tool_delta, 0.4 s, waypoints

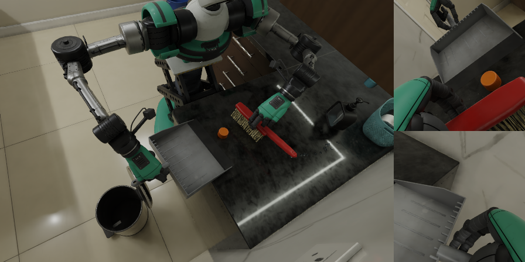R -47 649 229, 25 95 19, 60 0 -80, 16, tips 16 31 124, 23 62 126, 7 62 125, -10 43 56, -22 42 51. L 290 616 409, -4 100 -5, 78 6 62, 30, tips 15 -23 124, 24 -68 125, 6 -68 125, -10 -43 56, -22 -42 51. Camera 1573, 9 86 50, 99 -11 0

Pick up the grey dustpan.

R500500500500500500485t503526490i498485495m499486494r500500500l500500500 L507498501500501503485t502471491i498515496m499515495r500500500l501501501
